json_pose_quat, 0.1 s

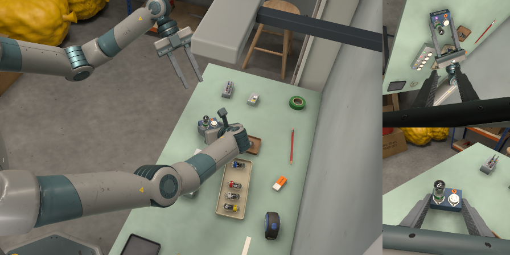R 773 99 862, 9 77 -63, 99 -13 -1, 69. L 710 139 1077, 17 -73 -67, 96 -4 28, 40. Camera 275 -699 1942, 30 58 -76, 91 -42 4
{"right": {"position": [0.773, 0.099, 0.862], "rotation": [0.288, -0.678, -0.595, -0.321], "gripper": 0.069}, "left": {"position": [0.710, 0.139, 1.077], "rotation": [0.362, 0.695, 0.593, -0.188], "gripper": 0.040}}

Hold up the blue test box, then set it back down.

{"right": {"position": [0.773, 0.099, 0.860], "gripper": 0.059}, "left": {"position": [0.711, 0.139, 1.077]}}
